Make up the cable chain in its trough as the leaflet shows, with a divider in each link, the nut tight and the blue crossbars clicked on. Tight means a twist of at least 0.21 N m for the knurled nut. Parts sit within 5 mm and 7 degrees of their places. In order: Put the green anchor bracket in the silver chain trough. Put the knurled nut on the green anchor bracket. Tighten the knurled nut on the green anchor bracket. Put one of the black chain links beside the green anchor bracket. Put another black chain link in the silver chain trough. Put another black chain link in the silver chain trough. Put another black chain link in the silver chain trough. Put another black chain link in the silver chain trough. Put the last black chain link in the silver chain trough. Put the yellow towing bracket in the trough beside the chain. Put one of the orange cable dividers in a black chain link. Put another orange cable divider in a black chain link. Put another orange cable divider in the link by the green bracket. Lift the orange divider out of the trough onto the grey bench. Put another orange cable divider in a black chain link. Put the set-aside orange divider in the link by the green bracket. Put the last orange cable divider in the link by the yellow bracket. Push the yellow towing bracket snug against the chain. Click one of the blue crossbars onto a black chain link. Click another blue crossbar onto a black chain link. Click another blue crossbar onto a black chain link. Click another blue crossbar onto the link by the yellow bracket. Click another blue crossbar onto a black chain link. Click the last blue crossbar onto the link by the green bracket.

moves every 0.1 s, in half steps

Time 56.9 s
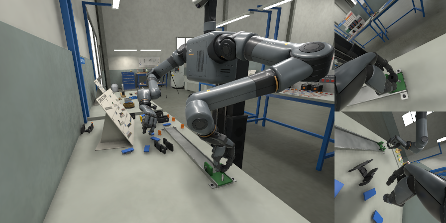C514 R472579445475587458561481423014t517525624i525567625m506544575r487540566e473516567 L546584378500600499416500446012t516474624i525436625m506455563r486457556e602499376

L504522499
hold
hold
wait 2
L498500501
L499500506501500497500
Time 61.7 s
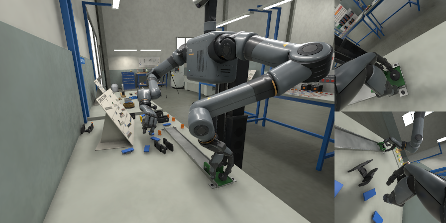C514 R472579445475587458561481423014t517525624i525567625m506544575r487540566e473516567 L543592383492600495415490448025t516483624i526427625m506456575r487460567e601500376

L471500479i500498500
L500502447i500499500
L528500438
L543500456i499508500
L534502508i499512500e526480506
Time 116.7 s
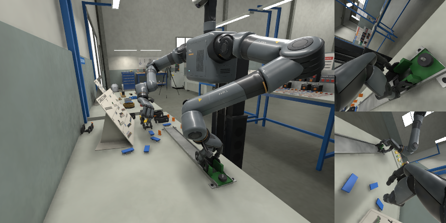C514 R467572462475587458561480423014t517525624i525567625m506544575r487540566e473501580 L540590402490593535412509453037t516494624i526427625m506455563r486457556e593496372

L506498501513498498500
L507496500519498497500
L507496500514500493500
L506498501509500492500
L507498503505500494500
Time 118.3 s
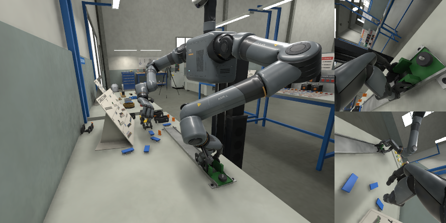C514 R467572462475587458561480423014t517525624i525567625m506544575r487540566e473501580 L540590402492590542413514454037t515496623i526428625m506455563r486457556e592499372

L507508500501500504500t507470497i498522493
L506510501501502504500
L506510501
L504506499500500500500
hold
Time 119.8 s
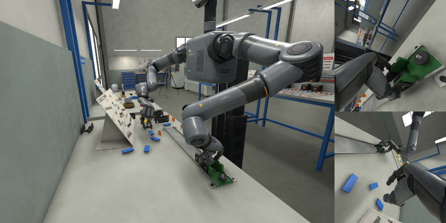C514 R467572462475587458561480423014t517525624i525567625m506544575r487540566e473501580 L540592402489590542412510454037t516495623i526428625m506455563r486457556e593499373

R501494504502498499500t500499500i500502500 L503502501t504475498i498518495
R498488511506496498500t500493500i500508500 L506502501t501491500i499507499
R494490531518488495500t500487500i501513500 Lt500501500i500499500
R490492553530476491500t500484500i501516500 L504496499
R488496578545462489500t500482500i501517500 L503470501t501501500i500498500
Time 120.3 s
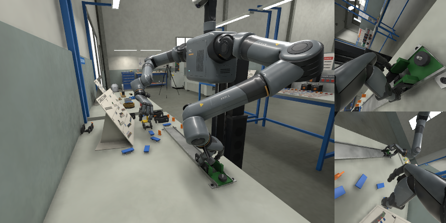C514 R466570471484594471570490429036t517511624i527583625m506544575r487540566e470492580 L541591402489590542412510454041t516499623i526427625m506455563r486457556e593498373

R488504600558448485500t500485500i501514500 L500444500t501500500i500497500
R489510612561442487500 L501434502t501503500i501493500m500500501r500500501
R487514613561438490500 L499440503t500508500i501483500m500501505r500501505
R487522613562436495500 L498464501t500508500i501483500m500502507r500503506
R489530612558436497500 L499488498502500499500t500503500i501488500m500502508r500502507
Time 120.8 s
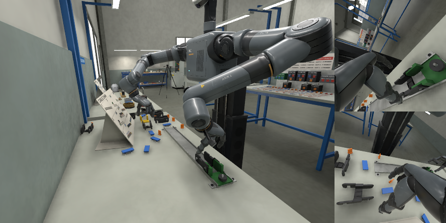C514 R464573500497599515596507472054t516498624i528594625m506544575r487540566e464487571 L541577402489590541412510454056t516506623i527411625m506456568r487459561e594485371

R490542603552440498500 Lt500498500m500500506r500501505
R492550588545448499500e488518457 Lt500496500m500499504
R497544555529466497500e492516467 Lt500496500r500500502
R499530523513486498500 Lm500500502
R500516507506496501500 Lm500500501
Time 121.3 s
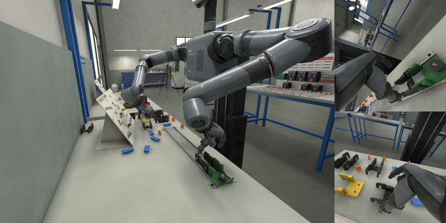C514 R462583520489590543599506513054t516498624i528594625m506544575r487540566e462491562 L541577402489590542412511454054t517502623i528406625m506456575r487460566e594486371

hold
hold
hold
R504522499t500503500i499496500
R508540497498498501500
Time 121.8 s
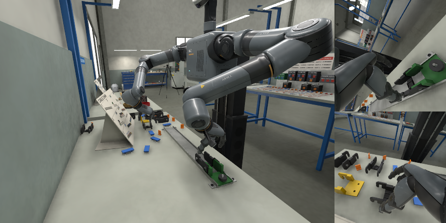C514 R462585520489589543599506513053t517499624i528593625m506544575r487540566e462492562 L541577402489590542412511454054t517501623i528406625m506456575r487460566e594486371

R506544498i499496500
R502536499t500502500i499496500
R501526502t500502500i499496500
R500514500i499496500
Rt500502500i499496500
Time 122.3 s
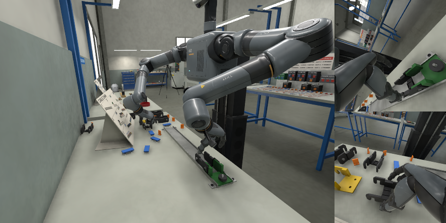C514 R463593520488590543599506514045t517503624i527585625m506544575r487540566e463497559 L541577402489590542412511454054t517501623i528406625m506456575r487460566e594486371

R499506503500500500500i499496500
Rt500502500i499495500
R498504501i499495500
Rt500502500i499495500
Ri500500499
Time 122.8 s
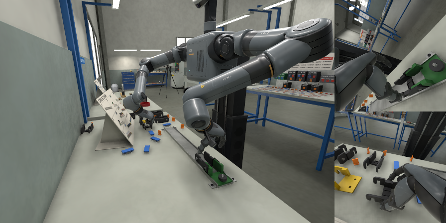C514 R463593520489590542599506514040t517505624i527580625m506544574r487540566e463498559 L541577402489590542412511454054t517501623i528406625m506456575r487460566e594486371

Rt500502500i500501500
hold
Rt500502499
hold
Rt500503500
Rt500501500i500498500
Rt500509500i499491499m500500499r500500499
Rt501519499i499482497m500500497r500500497
Rt502527496i498475494
Rt502527496m500500497r500500497
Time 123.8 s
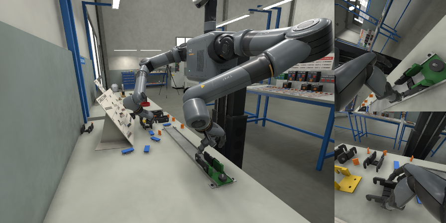C514 R463593520488590542599506514035t516510624i526577625m506545572r487540564e463498559 L541577402489590542412511454054t517501623i528406625m506456575r487460566e594486371

Rt502529496i498475494m500500497r500500497
Rm500500497r500500497
Rm500500497r500500497
Rt503528495m500500497r500500497
hold
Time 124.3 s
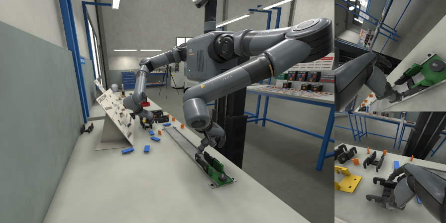C514 R463593520488590542599506514035t516510624i526577625m506546569r487540559e463498559 L541577402489590542412511454054t517501623i528406625m506456575r487460566e594486371

R500488500m500500497r500501498
R501470497500502500500
R513446479496518505500t505527496m500500497r500501499
R530430455489538512500e500458532
R546440433487558516500i498474494m500500498r500501499e501464526
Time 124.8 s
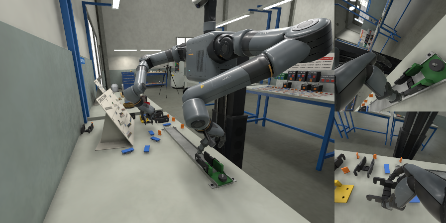C514 R468581513490591540599514494035t515511624i526578625m506545565r487541557e462491564 L541577402489590542412511454054t517501623i528406625m506456575r487460566e594486371

R554458415487572516500e503482519
R557474406489580512500e503496512
R560486404492584510500
R560494406495582506500
R558498410495578503500
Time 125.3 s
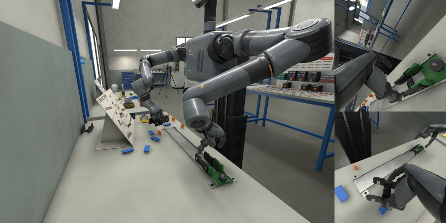C514 R484577487507593537565523428035t515511624i526578625m506545564r487542556e463491566 L541577402489590542412511454054t517501623i528406625m506456575r487460566e594486371

R555500417494574502500
R550502425496570501500
R548504429496564498500e504532488
R548506431495562496500
R546504433492562496500
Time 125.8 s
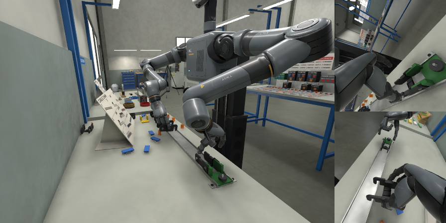C514 R496578469525593526516523404035t515511624i526578625m506545564r487542556e464499562 L541577402489590542412511454054t517501623i528406625m506456575r487460566e594486371

R548504431492566496500
R552504426492570496500
R557504420492576496500t506527495i498474493r500501500
R559504416492582496500
R560502414492584496500e591614431
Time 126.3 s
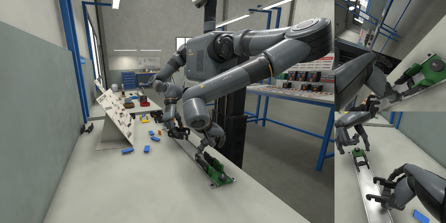C514 R512580444537593496445519419035t517511623i526578625m506545564r486543556e478527554 L541577402489590542412511454054t517501623i528406625m506456575r487460566e594486371

R564502413494586495500e602598412
R566502412496584493500e612580398
R565502415498582489500e616558393
R561504422499576488500e604532393
R543508446502550492500e560506421
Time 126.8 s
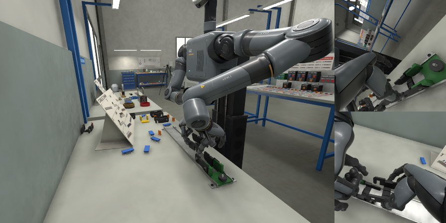C514 R528581423531591471407522472035t517511623i526578625m506545564r486543556e506546527 L541577402489590542412511454054t517501623i528406625m506456575r487460566e594486371

R521510474499522496500e516494460
R504508492499508498500e498496487
hold
hold
hold
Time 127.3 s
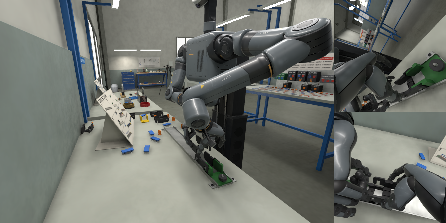C514 R530582419529590468405524482035t517511623i526578625m506545564r486543556e508545522 L541577402489590542412511454054t517501623i528406625m506456575r487460566e594486371

hold
hold
R499500503
R497498507503502501500
R497498509504504502500e493496497
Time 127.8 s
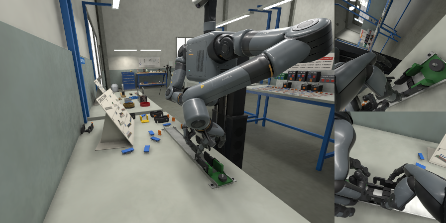C514 R530582420528591468404524483035t517511623i526578625m506545564r486543556e508545522 L541577402489590542412511454054t517501623i528406625m506456575r487460566e594486371

R497498509504504502500e488494496
R497504507e491494497
R498508501e493496497
R500510500e493496497
R501510502e493496497
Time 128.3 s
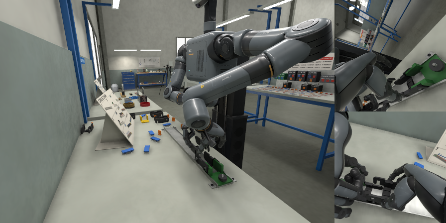C514 R529584421527591470404523485035t517511623i526578625m506545564r486543556e506544521 L541577402489590542412511454054t517501623i528406625m506456575r487460566e594486371

R504506502e492496496
R509502503e492496496
R512502504498500504500e494496495
R512502504496500512500
R514504503493498519500t503526496
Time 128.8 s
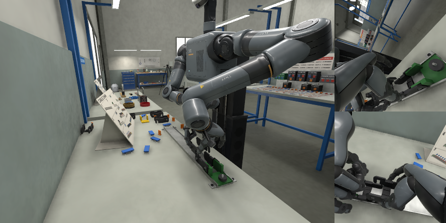C514 R530585422520592467402516485034t518512623i526579625m506545564r486543556e504543520 L541577402490590542412511454054t517501623i528406625m506456575r487460566e594486371

R515506504492498520500
R512508504494498516500
R508510502
R502512499
R500512500500500500500
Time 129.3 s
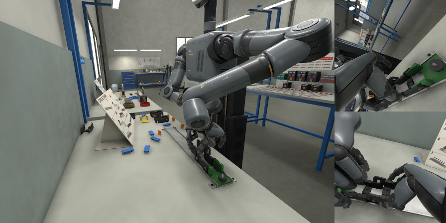C514 R531588422511593464401506484034t517512623i526579625m506545564r486543556e505543519 L541577402489590542412511454054t517501623i528406625m506456575r487460566e594486371

R500512500500500500500
R502510499
R500510500
R501510502
R503514501
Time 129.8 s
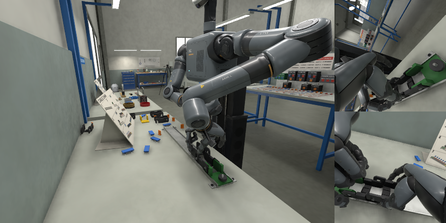C514 R531590422511593464401506484034t516512623i526579625m506545564r486543556e505543520 L541577402489590542412511454054t517501623i528406625m506456575r487460566e594486371

R503514498e511506505
R505516497e516508506
R502494499e495496496
hold
hold
